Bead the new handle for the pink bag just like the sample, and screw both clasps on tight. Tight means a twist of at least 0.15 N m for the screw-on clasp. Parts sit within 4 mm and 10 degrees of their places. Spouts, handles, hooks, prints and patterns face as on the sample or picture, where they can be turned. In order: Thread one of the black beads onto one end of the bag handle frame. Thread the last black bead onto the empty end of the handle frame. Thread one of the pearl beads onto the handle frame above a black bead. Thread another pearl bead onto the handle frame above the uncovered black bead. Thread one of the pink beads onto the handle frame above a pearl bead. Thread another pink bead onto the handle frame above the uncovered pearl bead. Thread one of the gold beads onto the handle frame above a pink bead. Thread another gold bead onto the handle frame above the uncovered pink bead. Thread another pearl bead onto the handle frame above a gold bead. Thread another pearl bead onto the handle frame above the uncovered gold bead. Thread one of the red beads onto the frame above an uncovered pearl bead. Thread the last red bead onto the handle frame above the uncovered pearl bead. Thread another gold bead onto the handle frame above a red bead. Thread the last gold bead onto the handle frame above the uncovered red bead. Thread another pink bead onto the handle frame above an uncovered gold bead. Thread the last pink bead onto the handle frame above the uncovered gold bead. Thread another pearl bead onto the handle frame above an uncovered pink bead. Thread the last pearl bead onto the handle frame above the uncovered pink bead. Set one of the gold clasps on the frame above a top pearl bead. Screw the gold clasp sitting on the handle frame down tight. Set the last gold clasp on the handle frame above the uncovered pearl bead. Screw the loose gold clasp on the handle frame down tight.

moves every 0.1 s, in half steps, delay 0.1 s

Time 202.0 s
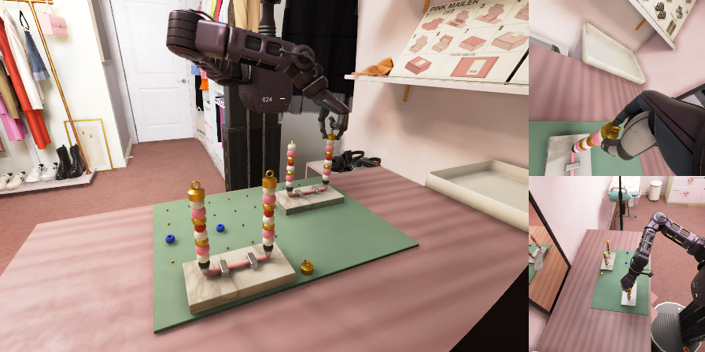C524 R546544413500600500596500472016t514519604i513556606m506538563r492535556l483533550e458487413

Rt489500500i510500500
Rt484505500i514495500
Rt486507500i512494500
Rt495509500i505492500
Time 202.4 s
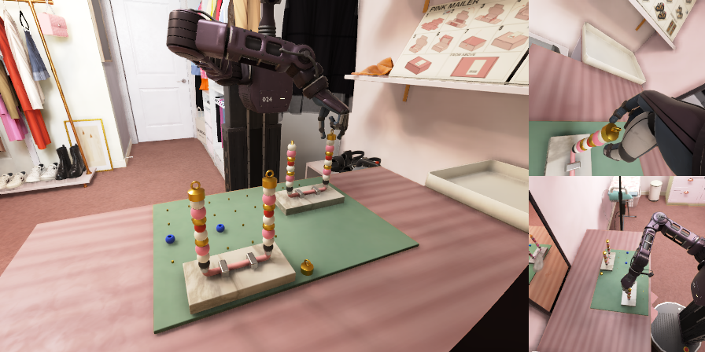C524 R546544413500600500596500472015t502519605i524556606m506538563r492535556l483533550e458487413

Rt503510499i497490498
Rt508511499i493488497
Rt509507500
Rt508505500i495492498
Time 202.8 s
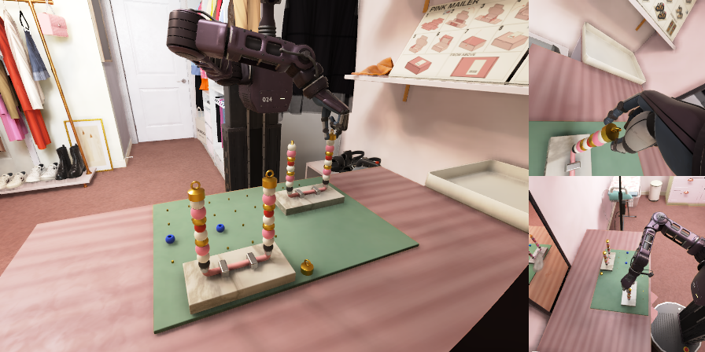C524 R546544413500600500596500472003t501528604i525549606m506538563r492535556l483533550e458487413

Rt509505499i495493497
Ri494493497
Rt509505498i493493496
Rt510506498i493492497
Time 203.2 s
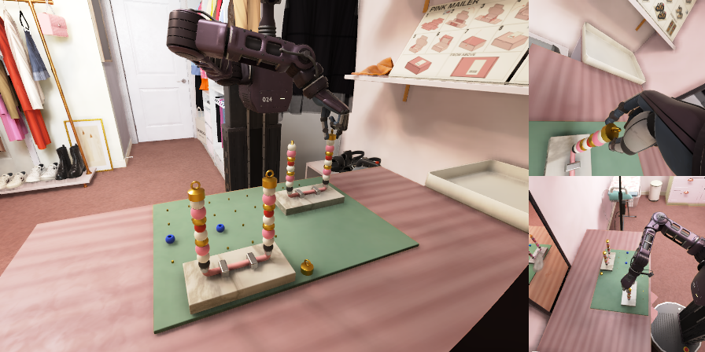C524 R546544413500600500596500472007t504526605i522551606m506538563r492535556l483533550e458487413

Rt510507498i494491497
Rt509509497i495491497
Rt508510497
Rt503499500i498501500
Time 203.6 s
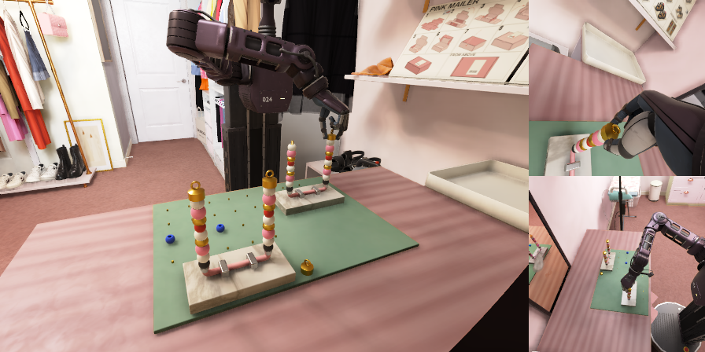C524 R546544413500600500596500472011t512522605i513553606m506538563r492535556l483533550e458487413

Rt502496500i500504500
Rt501495500i499505500
Rt498496500i501504500
R501500503t491498500i507501500
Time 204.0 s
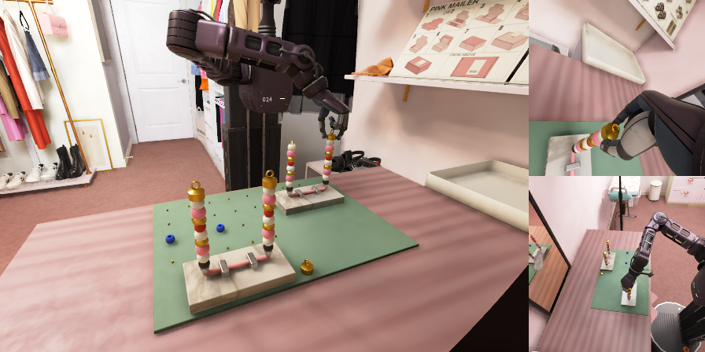C524 R546544413500600500596500472017t515518605i512557606m506538563r492535556l483533550e458487413

Rt486503500i513497500
Rt485506500i514494500
Rt491508500i508493500
Rt500510500i501491499
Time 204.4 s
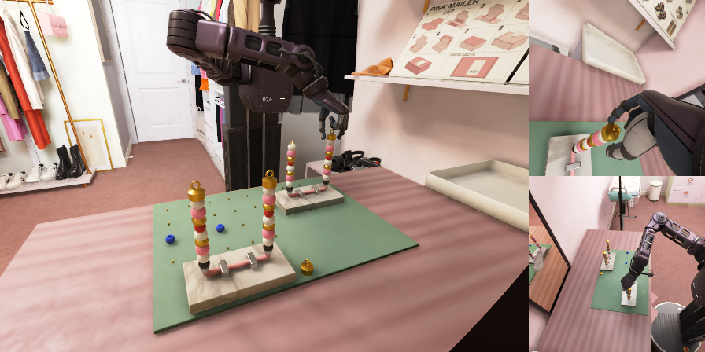C524 R546544413500600499596500472014t499520605i526555606m506538563r492535556l483533550e458487413

Rt507511499i495489498
Rt509511499i494489497
Rt508505499i494492497
Rt508504499
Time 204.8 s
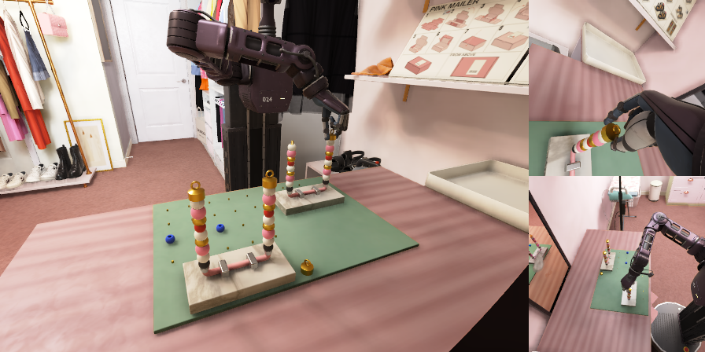C524 R546544413500600500596500472003t501528605i526549606m506538563r492535556l483533550e458487413

Rt509504499i494493497
Rt510505498i494493497
Rt510506498i493493497
Rt510507498i494492497
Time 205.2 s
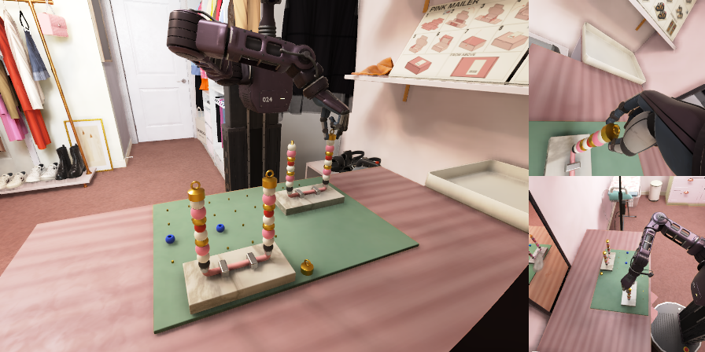C524 R546544413500600500596500472008t506524605i521552606m506538563r492535556l483533550e458487413

Rt509508498i494491497
Rt508509497
hold
Rt502497500i499503500
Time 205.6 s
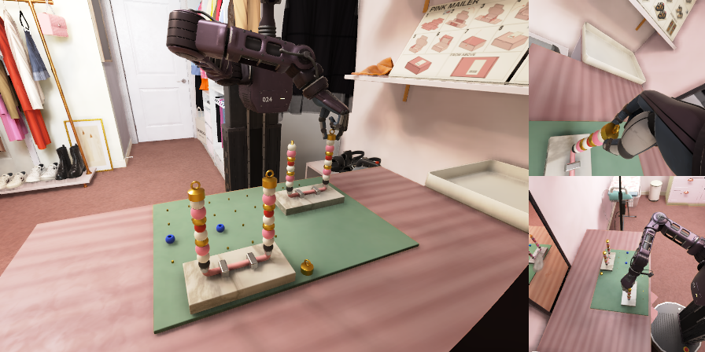C524 R546544413500600500596500472011t513522605i513553606m506538563r492535556l483533550e458487413

Rt501495500i499505500
Rt500495500i500505500
Rt494497500i505503500
Rt488501500i511499500
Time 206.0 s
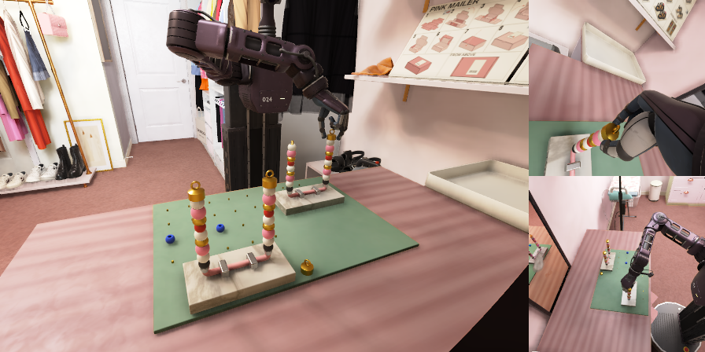C524 R546544413500600500596500472018t514518605i512558606m506538563r492535556l483533550e458487413

Rt484505500i514495500
Rt489508500i511493500
Rt497509499i504492499
Rt505511499i497490498
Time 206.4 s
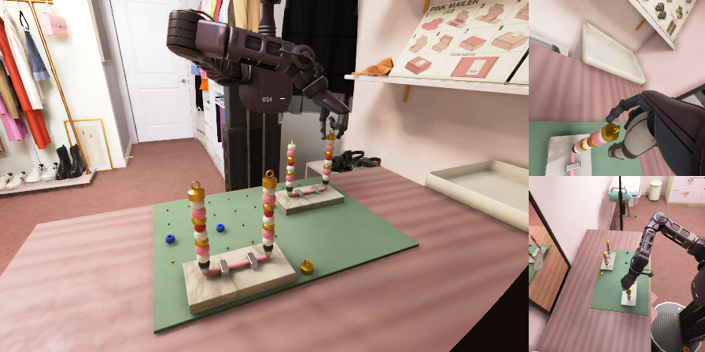C524 R546544413500600500596500472013t499521605i526554606m506538563r492535556l483533550e458487413

Rt508511499i493489497
Rt508506500
Rt508505500i495492498
Rt509505499i495493497
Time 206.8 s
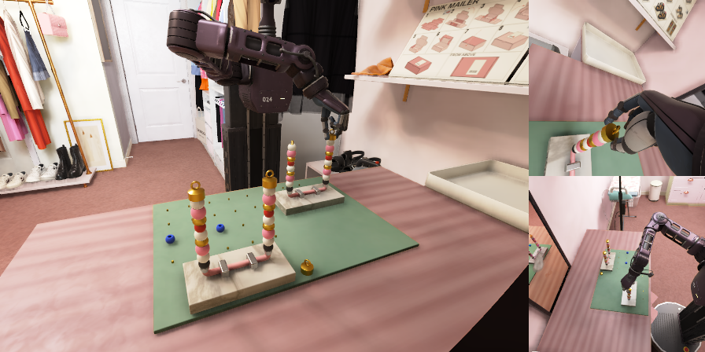C524 R546544413500600500596500472004t502527605i525549606m506538563r492535556l483533550e458487413

Ri494493497
Rt510505498i493493497
Rt510506498i493492497
Rt510507497i494491497
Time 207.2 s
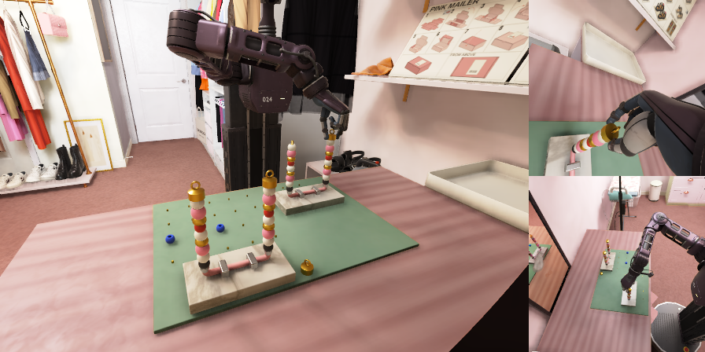C524 R546544413500600499596500472008t505525605i521552606m506538563r492535556l483533550e458487413

Rt509509497i496491497
Ri498490497
Rt503499500i498502500
Rt502496500i498505500
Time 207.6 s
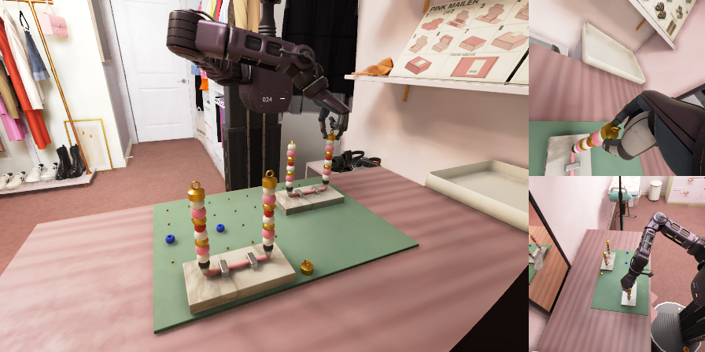C524 R546544413500600499596500472011t513522604i513553606m506538563r492535556l483533550e458487413

Rt501495500i499505500
Rt497496500i502503500
Rt490499500i509500500
Rt485504500i514496500
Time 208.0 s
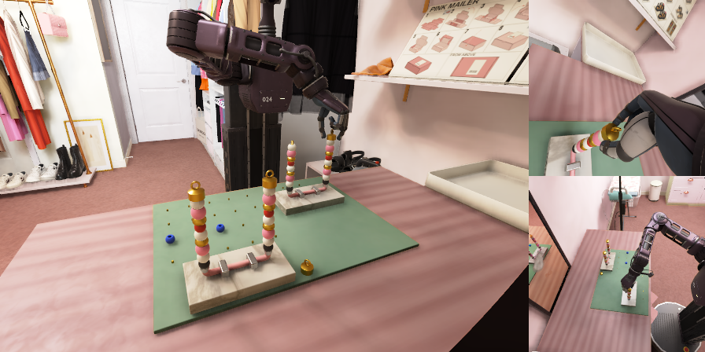C524 R546544413500600500596500472018t513517604i514558606m506538563r492535556l483533550e458487413

Rt486507500i513494500
R501500503t493508500i506493500
Rt502510500i499491499
Rt508511499i494489497
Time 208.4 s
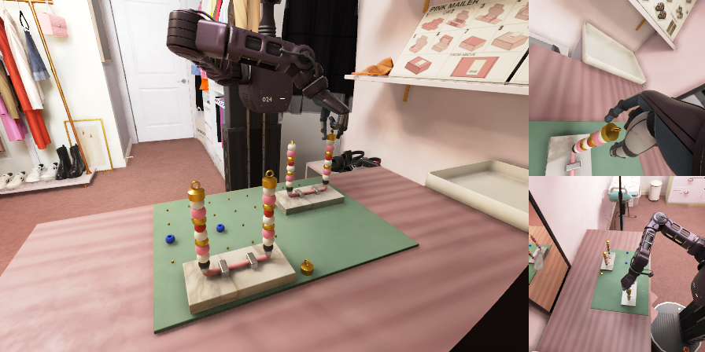C524 R546544413500600499596500472009t498524605i527552606m506538563r492535556l483533550e458487413

Rt510507500
Ri495492498
Rt508505499i495493497
Rt508505498i494493497
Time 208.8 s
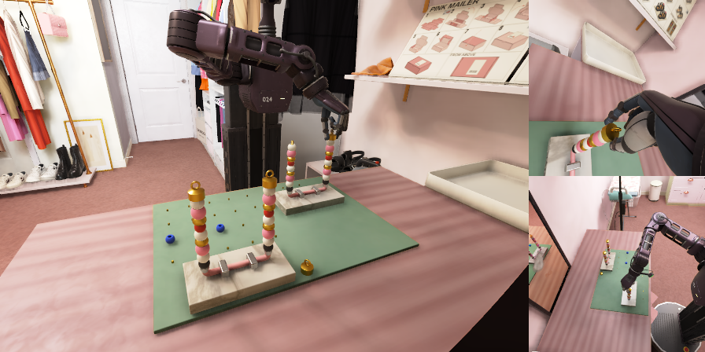C524 R546544413500600499596500472005t503527605i525550606m506538563r492535556l483533550e458487413

Rt509505498i493493497
Rt509506498i493492497
Rt510507498i494491497
Rt509509498i495491497
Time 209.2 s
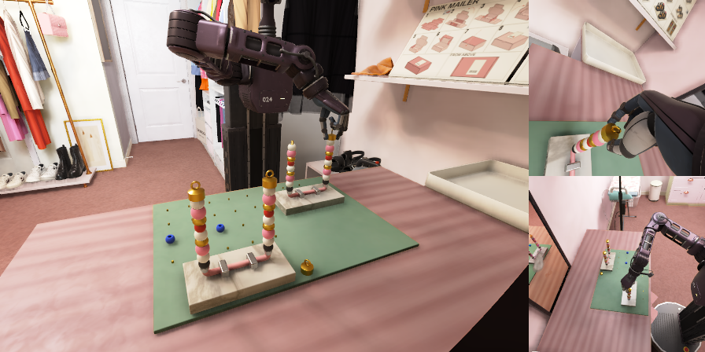C524 R546544413500600500596500472010t508523605i518553606m506538563r492535556l483533550e458487413

Rt508510497
Rt504499500i498501500
Rt502497499i499503500
Rt501495500i499505500
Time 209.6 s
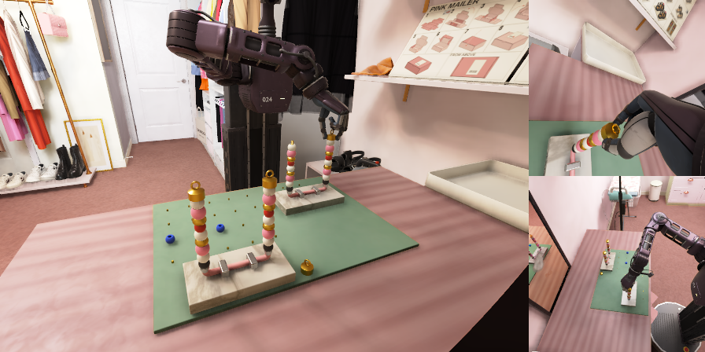C524 R546544413500600500596500472013t514521605i513554606m506538563r492535556l483533550e458487413

Rt499496500i500504500
Rt493498500i506502500
Rt487502500i512498500
Rt485506500i515494500
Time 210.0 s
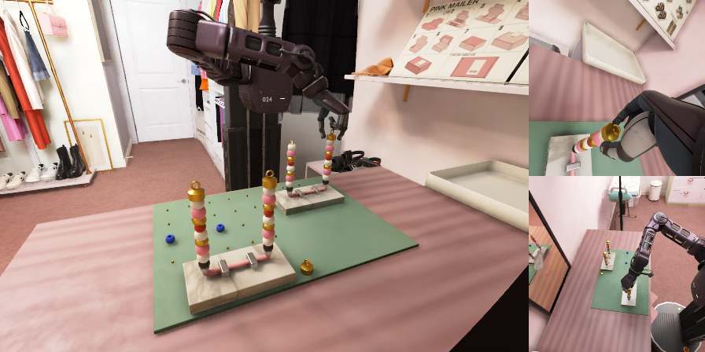C524 R546544413500600500596500472019t510517605i516558606m506538563r492535556l483533550e458487413

Rt490508500i510493500
Rt498509500i502491499
Rt506511499i495489497
Rt508511499i493489497
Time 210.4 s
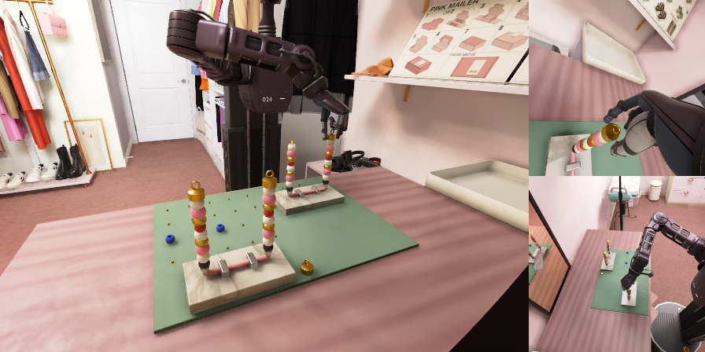C524 R546544413500600499596500472008t498524605i528551606m506538563r492535556l483533550e458487413

Rt508505500i494492498
Rt508504500
Rt509504499i495493497
Rt509505498i494493496
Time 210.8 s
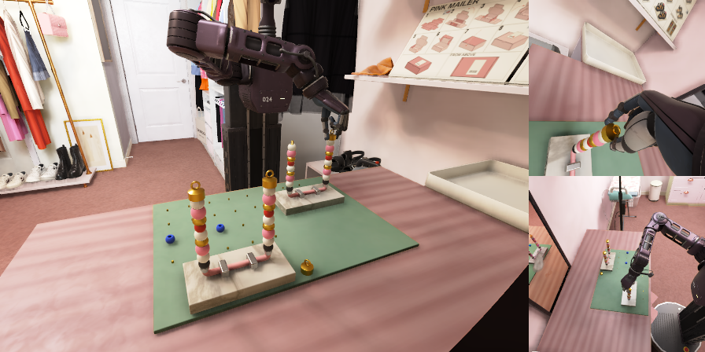C524 R546544413500600499596500472005t502527605i524550606m506538563r492535556l483533550e458487413

Rt510506498i494493497
Rt510507498i493492497
Rt509508497i494491497
Rt509509497
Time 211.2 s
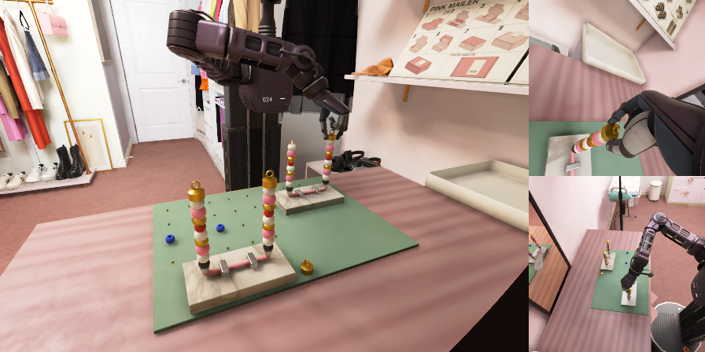C524 R546544413500600500596500472010t509523605i517553606m506538563r492535556l483533550e458487413

hold
Rt503498500i498502500
Rt502495500i499505500
Rt500495500i499505500
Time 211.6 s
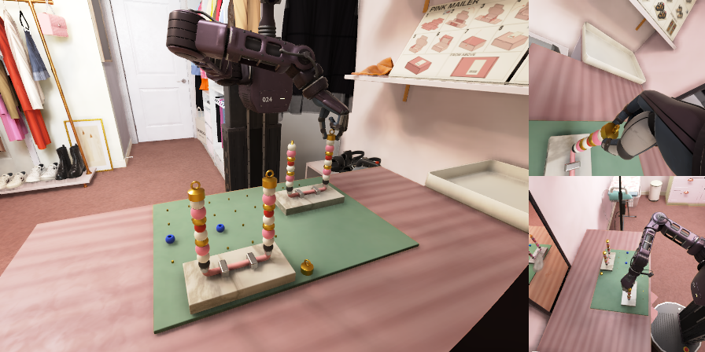C524 R546544413500600500596500472012t514522604i513554606m506538563r492535556l483533550e458487413

Rt496497500i504503500
Rt489500500i510500500
Rt485505500i514496500
Rt486507500i512494500
